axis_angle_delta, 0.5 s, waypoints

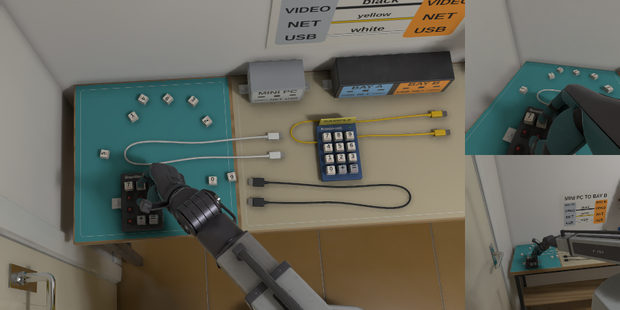R 660 302 45, 6 61 -79, 94 -30 -16, 11, tips 15 26 122, 16 67 123, 6 36 87, -8 31 78, -18 33 70. Base. Camera 322 225 1340, 26 -10 -96, -34 -94 1

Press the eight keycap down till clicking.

position: 0.6 0.2 2.1; rotation: -0.38 0.47 0.79 1.9; gripper: 1.1; thumb: 0.0 0.1 0.0; index: -0.2 0.3 0.0; middle: 0.0 0.0 0.0; ring: 0.0 0.0 0.0; little: 0.0 0.0 0.0
base: 0.0 0.0 0.0
